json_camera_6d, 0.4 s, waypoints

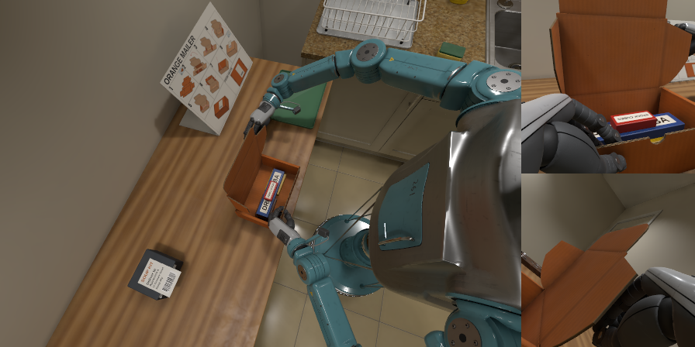R -32 -116 845, -38 80 46, -48 26 -84, 0, tips 15 43 124, 21 53 125, 4 52 125. L 78 132 815, 18 -37 91, 95 32 -5, 0, tips 18 -43 123, 27 -55 125, 4 -54 125. Base. Camera 1762, -7 -38 -92
{"right": {"position": [-0.032, -0.116, 0.845], "rotation": [0.795, 0.537, -0.282, -0.476, 0.263, -0.839], "gripper": 0.000, "thumb": [0.015, 0.043, 0.124], "index": [0.021, 0.053, 0.125], "middle": [0.004, 0.052, 0.125]}, "left": {"position": [0.078, 0.132, 0.815], "rotation": [0.275, -0.872, -0.406, 0.945, 0.323, -0.053], "gripper": 0.000, "thumb": [0.018, -0.043, 0.123], "index": [0.027, -0.055, 0.125], "middle": [0.004, -0.054, 0.125]}, "base": [0.000, 0.000, 0.000]}

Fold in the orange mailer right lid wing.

{"right": {"position": [0.033, -0.119, 0.857], "rotation": [0.795, 0.536, -0.282, -0.474, 0.261, -0.841], "gripper": 0.000, "thumb": [0.015, 0.046, 0.123], "index": [0.021, 0.051, 0.125], "middle": [0.004, 0.051, 0.125]}, "left": {"position": [0.079, 0.133, 0.821], "rotation": [0.276, -0.871, -0.407, 0.945, 0.324, -0.052], "gripper": 0.000, "thumb": [0.019, -0.071, 0.109], "index": [0.020, -0.037, 0.116], "middle": [0.005, -0.045, 0.120]}, "base": [0.000, 0.000, 0.000]}
